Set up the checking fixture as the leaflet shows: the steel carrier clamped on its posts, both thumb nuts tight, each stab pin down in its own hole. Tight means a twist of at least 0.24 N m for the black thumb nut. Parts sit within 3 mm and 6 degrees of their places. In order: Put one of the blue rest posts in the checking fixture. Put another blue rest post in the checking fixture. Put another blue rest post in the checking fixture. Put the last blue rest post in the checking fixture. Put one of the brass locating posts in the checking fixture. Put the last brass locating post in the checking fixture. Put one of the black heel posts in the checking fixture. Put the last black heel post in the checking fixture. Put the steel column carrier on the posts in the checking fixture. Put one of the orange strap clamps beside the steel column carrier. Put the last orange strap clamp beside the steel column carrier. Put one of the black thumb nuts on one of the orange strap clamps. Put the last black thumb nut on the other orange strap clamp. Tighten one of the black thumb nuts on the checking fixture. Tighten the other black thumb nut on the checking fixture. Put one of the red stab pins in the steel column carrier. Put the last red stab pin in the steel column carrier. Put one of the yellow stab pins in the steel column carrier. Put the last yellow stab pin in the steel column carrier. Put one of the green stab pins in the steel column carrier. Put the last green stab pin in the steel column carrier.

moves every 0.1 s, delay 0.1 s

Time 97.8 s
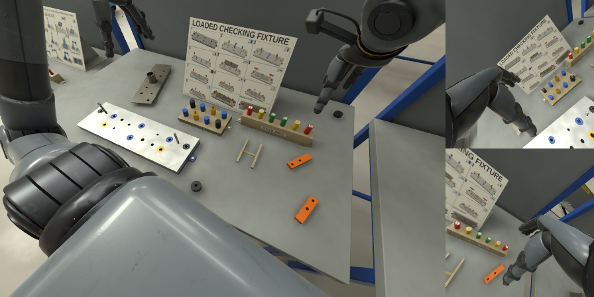C556 R559558329500600501556499583096t517487622i529606624m506607625r482607621e609527247 L440547363500600500444500417096t517513622i529394623m506393625r482393621e395571303

hold
R500498500 L500498500
R500495500e500495500 L500495500e500495500
R500489500e500489500 L500490500e500490500
R500484499e500484500 L500484499e500485499
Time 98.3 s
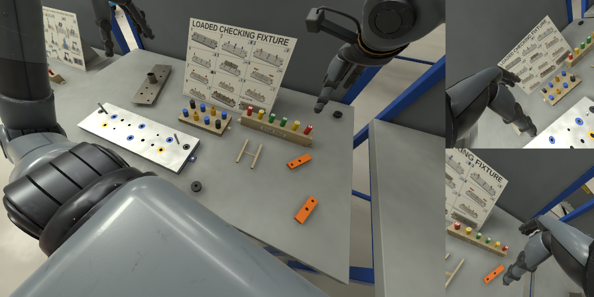C556 R559558329500600501556499583096t517487622i529606624m506607625r482607621e609528247 L440546364500600500444500417096t517513622i529394623m506393625r482393621e395571303

R500480499e500480500 L500480499e500480500
R500476500e500478500 L500476500e500477501
R500474500e499477500 L500474500e500475502
R500476500e500478500 L500476500e500477502
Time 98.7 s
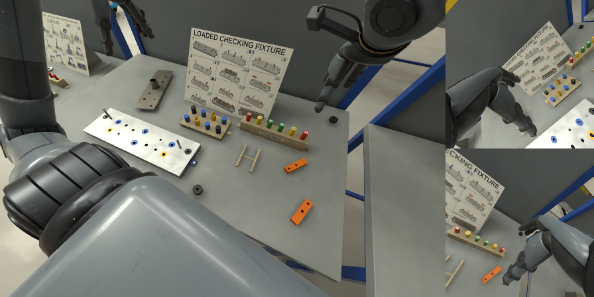C556 R559557329500600501556499583096t517487622i529606624m506607625r482607621e609528247 L440545364500600500444500417096t517513622i529394623m506393625r482393621e395572304

R500479500e500479500 L500479500e500479500
R500480500e500479500 L500479500e500479500
R500479500e500479500 L500479499e500479500
R500480499e500480500 L500480499e500480500
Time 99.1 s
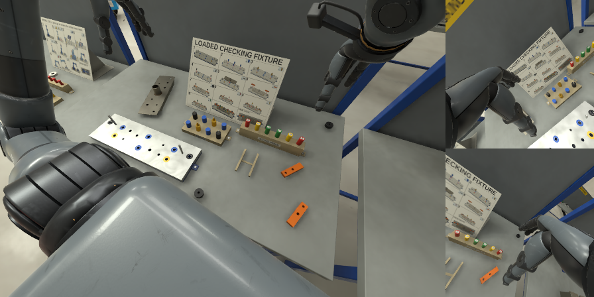C556 R559556329500600501556499583096t517487622i529606624m506607625r482607621e609527247 L440545364500600500444500417096t517513622i529394623m506393625r482393621e395571304

R500481499e500481500 L500481500e500481499
R500480500e500480500 L500480500e500480500
R500480500e500480500 L501480500e500480500
R500479500e500480500 L500479500e500479500
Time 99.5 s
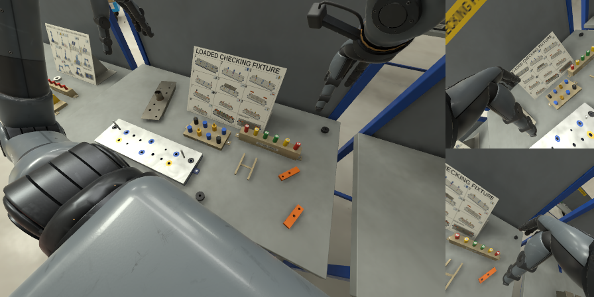C556 R559556329500600501556499583096t517487622i529606624m506607625r482607621e609527247 L440545364500600500444500417096t517513622i529394623m506393625r482393621e395571304

R500480500e500480500 L500480500e500480500
R500480500e500480500 L500479499e500480500
R500479500e500479500 L500479499e500480500
R500479500e500479500 L500479500e500480500
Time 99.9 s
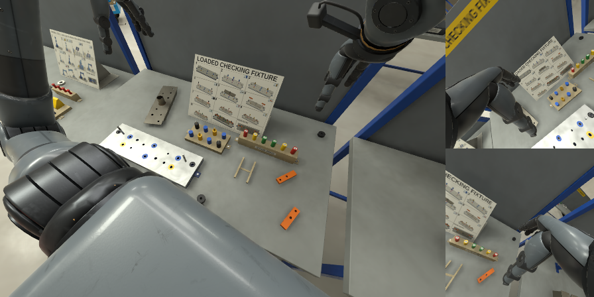C556 R559556329500600501556499583096t517487622i529606623m506607625r482607621e609527247 L440545363500600500444500417096t517513622i529394623m506393625r482393621e395571304

R500481499e500480500 L500481500e500481500
R500481499e500481500 L500481500e500481500
R501480500e500481500 L500481500e500481500
R501480500e500481500 L500480500e500480500
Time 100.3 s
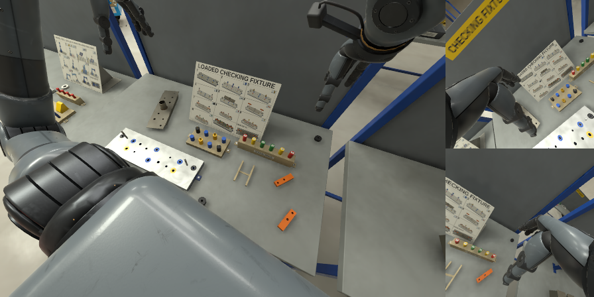C556 R559556329500600501556499583096t517487622i529606624m506607625r482607621e609527247 L440545364500600500444500417096t517513622i529394623m506393625r482393621e395571304

R500481500e500480500 L500480500e500480500
R500483500e500481500 L500482499e500482499
R500487500e501483500 L500487499e500486497
R500492499e501489500 L500492500e500491497
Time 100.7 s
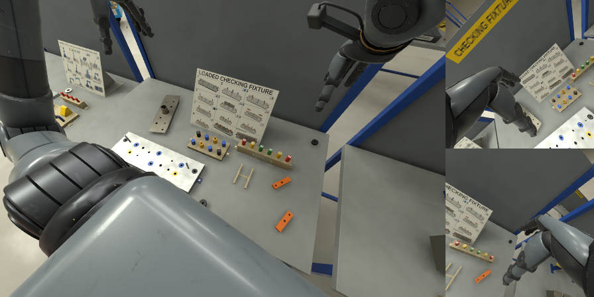C556 R559557329500600501556499583096t517487622i529606623m506607625r482607621e609527247 L440545363500600500444500417096t517513622i529394623m506393625r482393621e395571304

hold
hold
hold
hold
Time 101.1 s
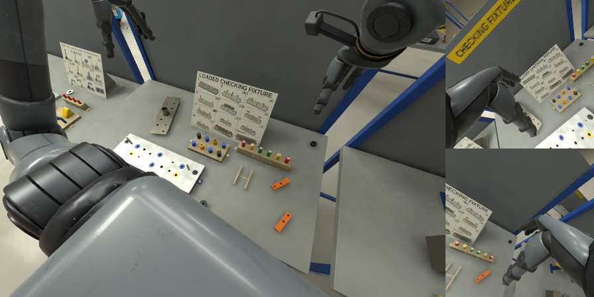C556 R559558329500600501556499583096t517487622i529606623m506607625r482607621e609527247 L440547364500600500444500417096t517513622i529394623m506393625r482393621e395571303

R500499500
hold
Lr500504501
Lr502523500
Lr505557482
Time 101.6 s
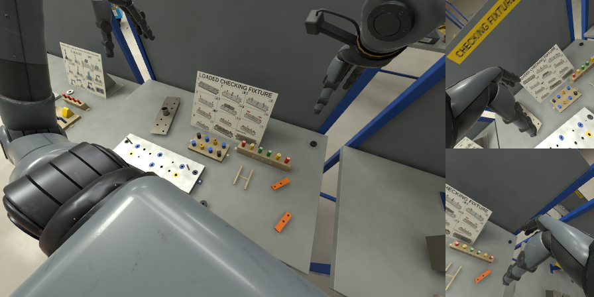C556 R559558329500600501556499583096t517487622i529606623m506607625r482607621e609527247 L440547364500600500444500417096t517513622i529394623m506393625r482396622e395571303

Lr504559456
Lr502537451
hold
hold
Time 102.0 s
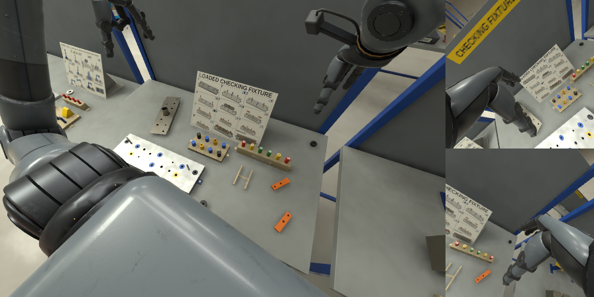C556 R559558329500600501556499583096t517487622i529606623m506607625r482607621e609527247 L440547364500600500444500417096t517513622i529394623m506393625r487460573e395571303

Lr500500495
L501503500t500496501i500503501m500504500r500499496
L503512501t500491502i499509501m500509500e495503490
L505524503500501500500t500490501i499511501m500512500e490503479
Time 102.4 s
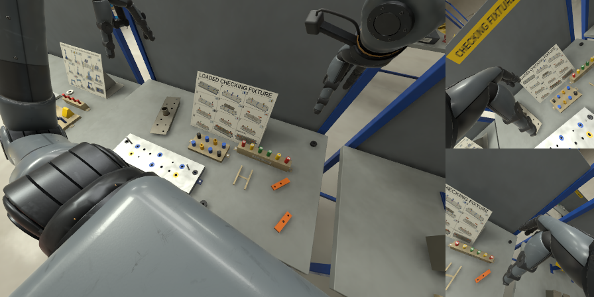C556 R559558329500600501556499583096t517487622i529606623m506607625r482607621e609527247 L440548364500600500444500417096t517510623i529396624m506396625r487460567e395571303

L507538504500504500500t500488501i499512500m500512500e489506472
L508548505500506500500t500488500i499511500m500512500e494514473
L509554506500507500500t500489500i499511500m500512500e500521477
L509554507500508500500t500489500i499511500m500512500e503522480
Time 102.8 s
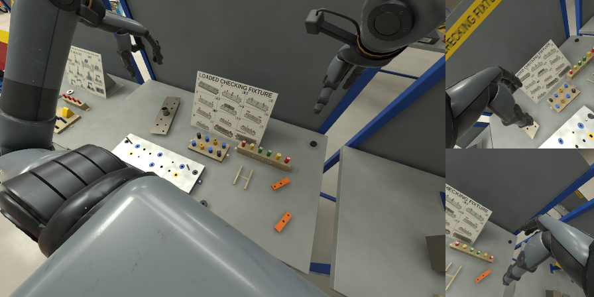C556 R559558329500600501556499583096t517487622i529606623m506607625r482607621e609527247 L443565366500600499439499421067t517495624i527412625m506411625r487460567e391575293

L510554507501509500500t500488500i499511500m500512500e504520482
L510555507501510500500t500490500i499511500m500512500e504517483
L510555506500509500500t500491500i500505500m500505500e504514486
L509554506500509499500t500498500i500504500m500504500
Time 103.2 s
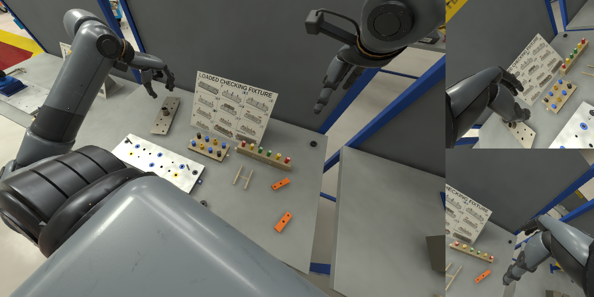C556 R559558329500600501556499583096t517487622i529606623m506607625r482607621e609527247 L447589368500600500428499430040t517482624i526426625m506427625r487460567e392583285

L509554507501509499500t500497500
L509554507501509500500t500498499i500503499m500503499
L510554507500509500500t500499500i500501500m500501500
L510554507500509500500t500499500m500499500
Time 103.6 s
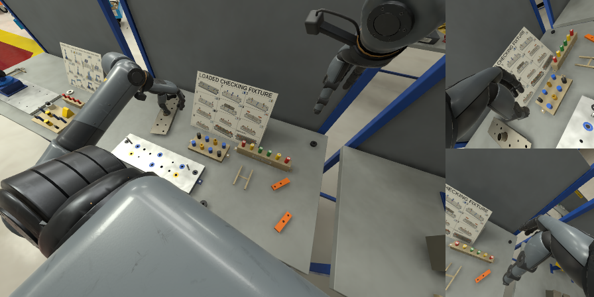C556 R559558329500600501556499583096t517487622i529606623m506607625r482607621e609527247 L451612371500600500420500440033t517478623i526429624m506429624r487460567e395588282

L510554506501509500500m500499500
L509554506501509500500
L509554506500509500500
L509552507500508500500
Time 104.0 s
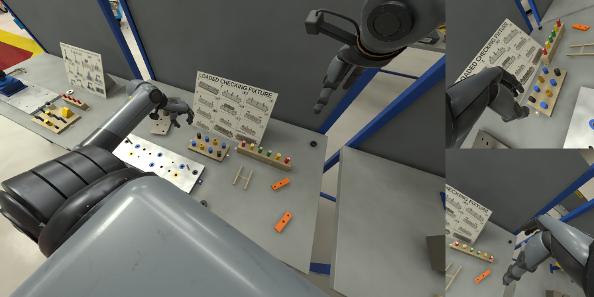C556 R559558329500600501556499583096t517487622i529606623m506607625r482607621e609527247 L455636374500600500412500452033t517478624i526429625m506429624r487460567e398593283

L508549506501506500500
L506544504501503500500
L503532502
L501519500
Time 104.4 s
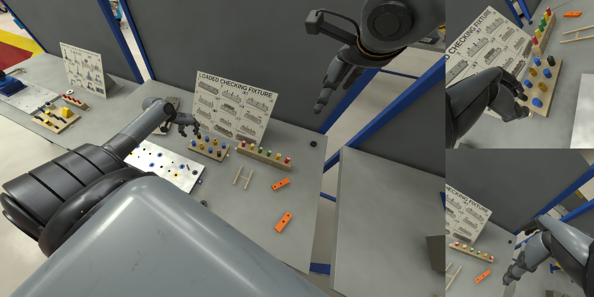C556 R559558329500600501556499583096t517487622i529606623m506607625r482607621e609527247 L458657376500600499409500459033t517478624i526429625m506429624r487460567e404598286

L500508499
hold
hold
hold
L502504496
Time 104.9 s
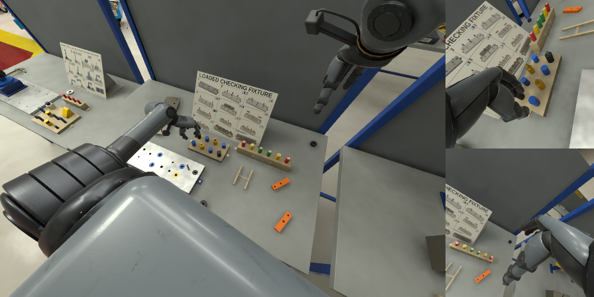C556 R559558329500600501556499583096t517487622i529606623m506607625r482607621e609527247 L459660376500600500409500458033t517478624i526429625m506429624r487460567e405599287

L503510491
L503516491500501500500
L502520494
L501518498
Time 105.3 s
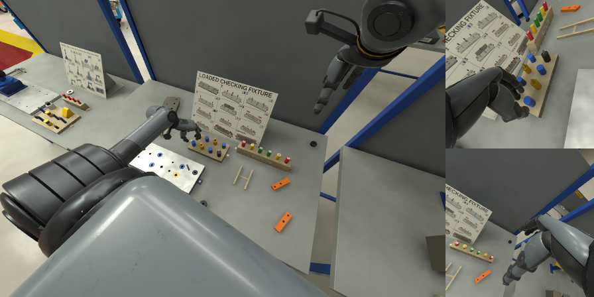C556 R559558329500600501556499583096t517487622i529606623m506607625r482607621e609527247 L460664373500600500409500459033t517478624i526429625m506429624r487460567e406600285

L500514499
L500507500
hold
hold
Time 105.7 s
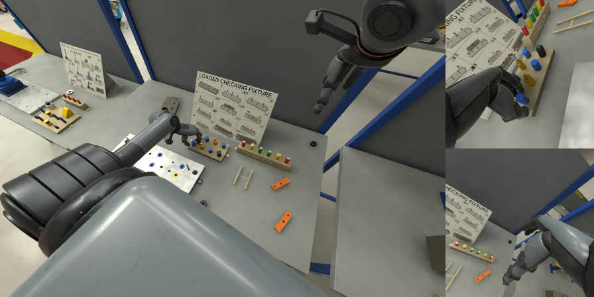C556 R559558329500600501556499583096t517487622i529606623m506607625r482607621e609527247 L460670372500600500409500459033t517478624i526429625m506429624r487460567e407601284

hold
L500500500
Lt500497500i500504500m500502501
Lt500491500i499509500m500508501
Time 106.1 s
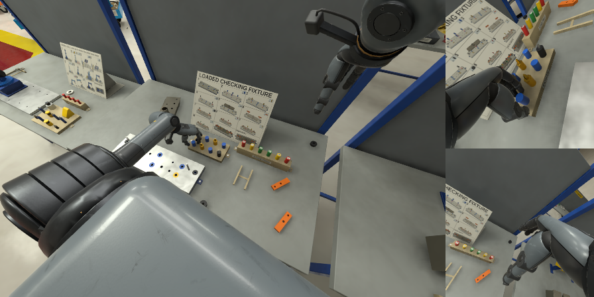C556 R559558329500600501556499583096t517487622i529606623m506607625r482607621e609527247 L460670373500600500409500459033t517478624i526429625m506429624r487460567e407602285

Lt500488500i499511500m500512500
Lt500496499i500503499m500502499
Lt500494498i500503498m500501498r500500497
Lt501488495i500506497m500502497
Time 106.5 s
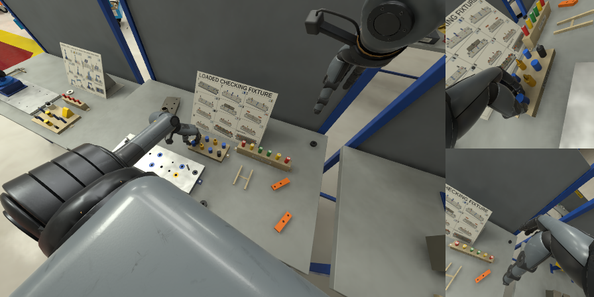C556 R559558329500600501556499583096t517487622i529606623m506607625r482607621e609527247 L460670373500600500409500459018t517470624i525436625m506436624r487460567e407602285

L500498500t501487496i499507498r500500497
L500491500t502487497i499510498m500505499r500500497
L498483500t502489497r500500497
L489479499t502488497i499511497m500505499r500500497
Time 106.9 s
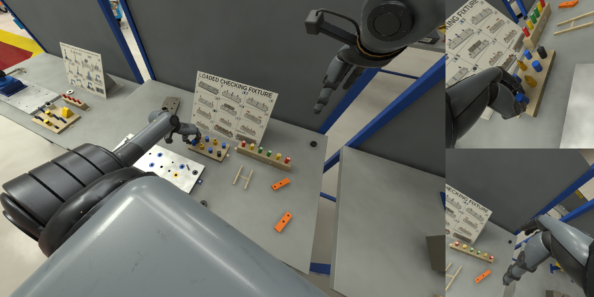C556 R559558329500600501556499583096t517487622i529606623m506607625r482607621e609527247 L460668373500600500409500459014t516467623i525436625m506438623r487459562e407601284

L478480498t502489497m500504499r500500497
L463485498t503487496m500504498
L452490497r500499497
L446493498
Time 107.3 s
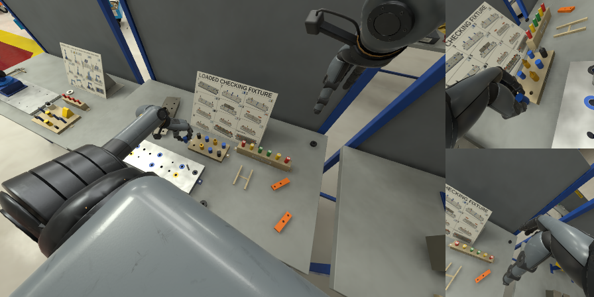C556 R559558329500600501556499583096t517487622i529606623m506607625r482607621e609527247 L448660372500600500409500459014t516468623i525436625m506439623r487459559e402597282

L446495498
L446496498r500499499
L446496497
L446496497
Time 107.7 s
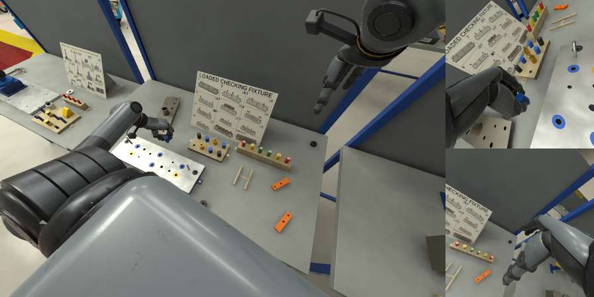C556 R559558329500600501556499583096t517487622i529606623m506607625r482607621e609527247 L425658371500600500409500459013t517468623i525436625m506439623r487458557e397592279

L447496498
L446497498500500500500
L447498498
L451503498
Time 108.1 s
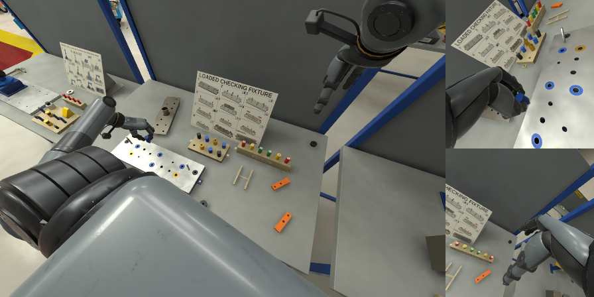C556 R559558329500600501556499583096t517487622i529606623m506607625r482607621e609527247 L401657370500600501409501459013t517468623i525436625m506439623r486458557e394588280

L457507499
L471511499
L486511500
L496508499
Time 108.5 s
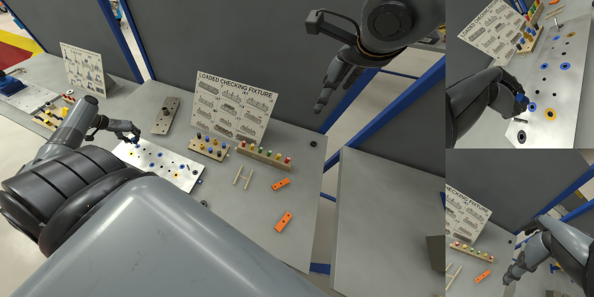C556 R559558329500600501556499583096t517487622i529606623m506607625r482607621e609527247 L386661370501600500409501459013t517468623i525436625m506439623r486458557e395587286

hold
hold
hold
L500500500
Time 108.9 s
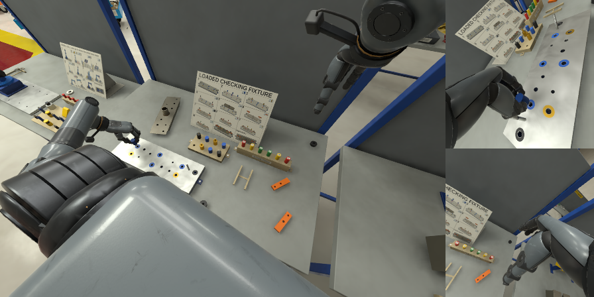C556 R559558329500600501556499583096t517487622i529606624m506607625r482607621e609527247 L385662370500600500409500459013t517468623i525436625m506439623r486458557e396587287

L500502500
L500504501
L500505500
L500505500
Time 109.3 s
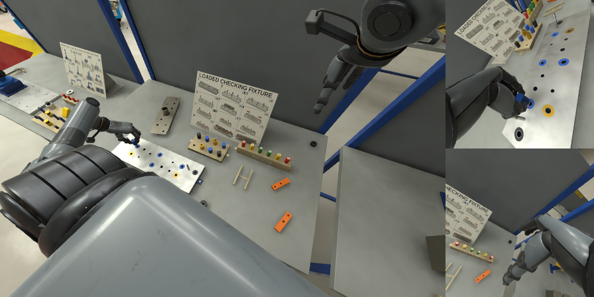C556 R559558329500600501556499583096t517487622i529606623m506607625r482607621e609527247 L385663370500600500409500459013t517468623i525436625m506439623r486458557e396588288

L500505500
L500505500
L501505500
L501505500
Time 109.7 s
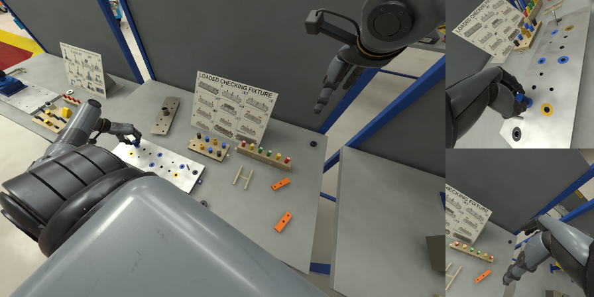C556 R559558329500600501556499583096t517487622i529606624m506607625r482607621e609527247 L385666370500600500409500459013t517468623i525436625m506439623r486458557e397588289

L500505500
L500505500
L500505500
L500505500
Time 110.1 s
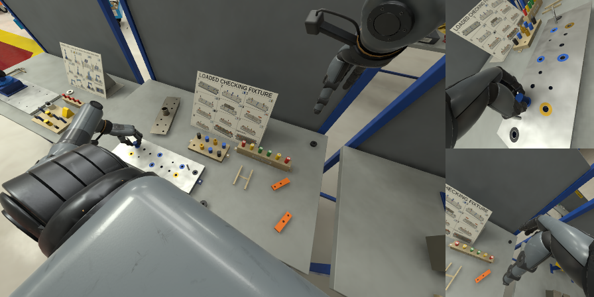C556 R559558329500600501556499583096t517487622i529606623m506607625r482607621e609527247 L385668370500600500409500459013t517468623i525436625m506439623r486458557e398589290

L500504500
Lt504487496r500499500
hold
hold
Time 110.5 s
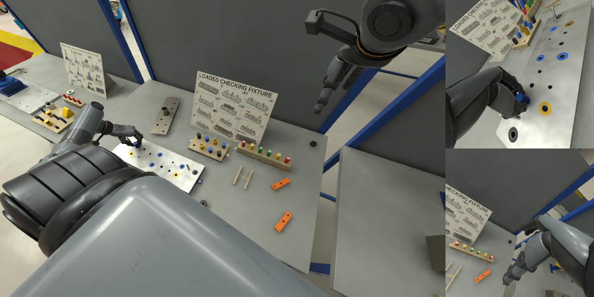C556 R559558329500600501556499583096t517487622i529606623m506607625r482607621e609527247 L385669371500600501409500459013t517468623i525436625m506440623r486457557e399589291

L500501499t502489497i499508498
Lt501496499i500503499m500501500
Lt500501500i500499500m500499500
L500500499t500501500i500499500
Lt500501500i500498500m500498500
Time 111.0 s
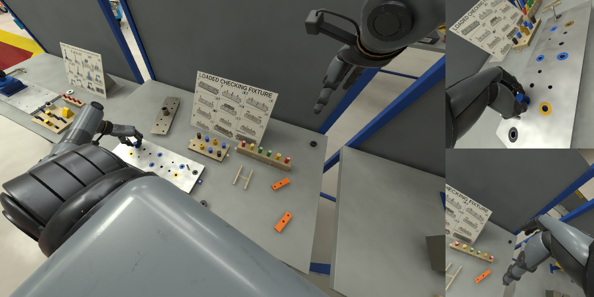C556 R559558329500600501556499583096t517487622i529606623m506607625r482607621e609527247 L385669370500600500409500459015t517469623i525435625m506439623r486457557e399589291

L500497500t500502500i500498500m500497500
L500490500t500506500i500495500m500494500r500501501
L501483500t500507500m500492501r500501504
L508477500m500494502r500503507
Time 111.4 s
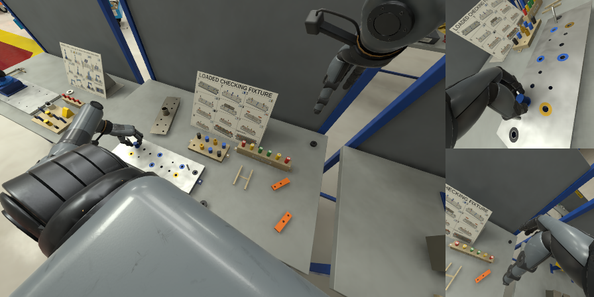C556 R559558329500600501556499583096t517487622i529606623m506607625r482607621e609527247 L385667370500600500409500459022t517472623i525432625m506435623r486457557e398589290

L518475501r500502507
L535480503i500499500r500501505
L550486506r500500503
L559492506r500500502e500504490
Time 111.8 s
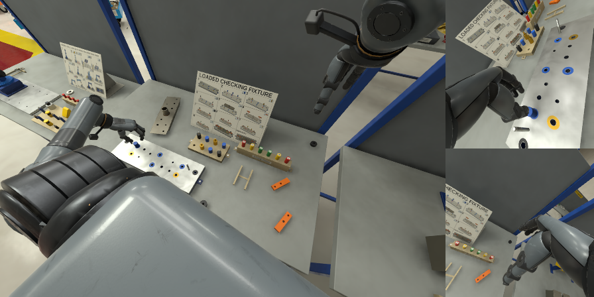C556 R559558329500600501556499583096t517487622i529606624m506607625r482607621e609527247 L393658371500600500409500459031t517477623i526429625m506429625r487460565e395588283

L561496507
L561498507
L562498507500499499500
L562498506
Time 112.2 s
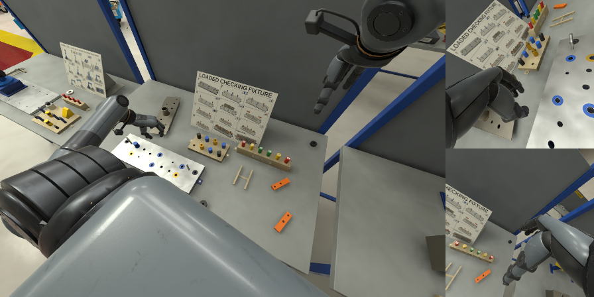C556 R559558329500600501556499583096t517487622i529606624m506607625r482607621e609527247 L419655374500600500409500459032t517477623i526429625m506429625r487460567e396590281

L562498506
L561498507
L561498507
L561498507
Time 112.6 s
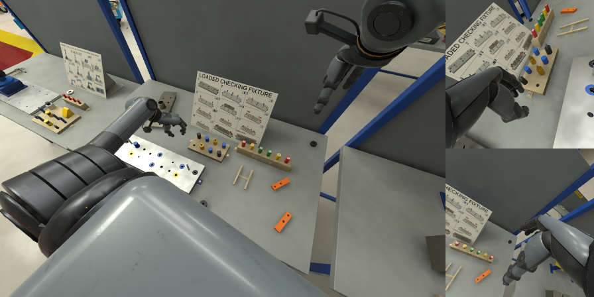C556 R559558329500600501556499583096t517487622i529606623m506607625r482607621e609527247 L446655377500600500409500458032t517477623i526429625m506429625r487460567e400594285

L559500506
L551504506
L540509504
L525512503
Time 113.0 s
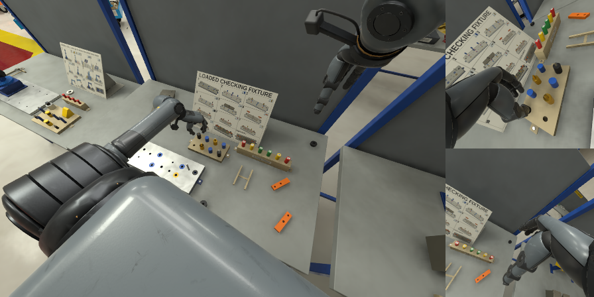C556 R559558329500600501556499583096t517487622i529606624m506607625r482607621e609527247 L470655379500600500409500458032t517477623i526429625m506429625r487460567e408599293

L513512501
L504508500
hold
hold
